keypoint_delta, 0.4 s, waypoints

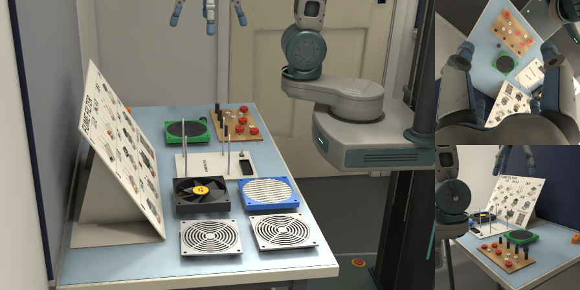R -19 370 1525, 0 100 0, 7 0 -100, 160, tips 0 -93 158, 93 0 158, 0 93 158, -93 0 158. Base. Camera 696, 1 44 90, 100 -1 0

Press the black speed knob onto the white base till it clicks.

R503499501498501499498501499 B512500506
